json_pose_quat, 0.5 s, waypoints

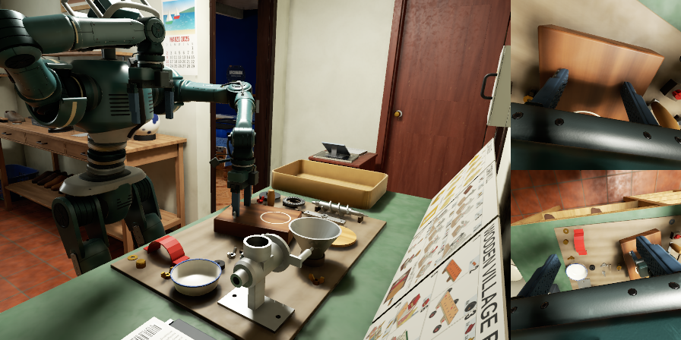R 328 -129 340, 0 0 -100, 0 100 0, 110. L 508 29 70, 0 0 -100, -12 99 0, 76. Base. Camera 973 -799 450, -44 86 -27, 89 46 3
{"right": {"position": [0.328, -0.129, 0.340], "rotation": [0.000, 0.001, 1.000, 0.000], "gripper": 0.110}, "left": {"position": [0.508, 0.029, 0.070], "rotation": [0.001, 0.060, -0.998, 0.000], "gripper": 0.076}, "base": [0.000, 0.000, 0.000]}

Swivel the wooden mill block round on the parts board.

{"right": {"position": [0.328, -0.129, 0.339]}, "left": {"position": [0.486, -0.015, 0.069], "rotation": [-0.002, 0.259, -0.966, 0.000], "gripper": 0.088}}
